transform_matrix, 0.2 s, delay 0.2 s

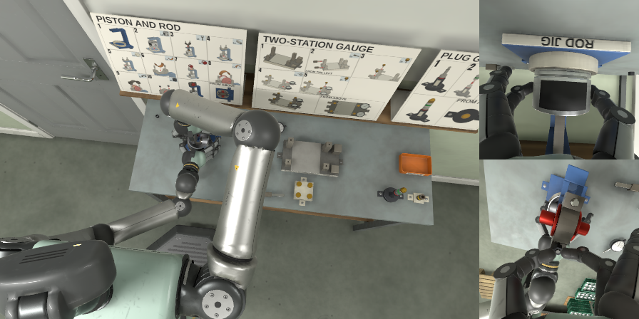R 536 -58 217, 0 1 -100, 35 -94 -1, 7, tips 0 -15 129, 23 102 129, 0 10 131, -23 99 133. L 567 -60 55, 87 -2 -49, 2 100 1, 77, tips 0 52 145, 23 -78 145, 0 -43 144, -23 -77 145. Base. Camera 160 -266 1307, 27 3 -96, 11 -99 0
right matrix: 0.936 0.352 0.003 0.536 0.352 -0.936 0.008 -0.058 0.005 -0.007 -1.000 0.217; gripper: 0.007; thumb: 0.000 -0.015 0.129; index: 0.023 0.102 0.129; middle: 0.000 0.010 0.131; ring: -0.023 0.099 0.133
left matrix: -0.495 0.024 0.869 0.567 0.018 1.000 -0.017 -0.060 -0.869 0.007 -0.495 0.055; gripper: 0.077; thumb: 0.000 0.052 0.145; index: 0.023 -0.078 0.145; middle: 0.000 -0.043 0.144; ring: -0.023 -0.077 0.145
base: 0.000 0.000 0.000

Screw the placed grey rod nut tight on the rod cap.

right matrix: 0.864 -0.503 0.005 0.535 -0.503 -0.864 0.006 -0.058 0.002 -0.007 -1.000 0.216; gripper: 0.000; thumb: 0.000 -0.009 0.127; index: 0.023 0.093 0.137; middle: 0.000 0.003 0.127; ring: -0.023 0.094 0.136
left matrix: -0.496 0.024 0.868 0.567 0.019 1.000 -0.017 -0.060 -0.868 0.008 -0.496 0.056; gripper: 0.062; thumb: 0.000 0.037 0.144; middle: 0.000 -0.022 0.141
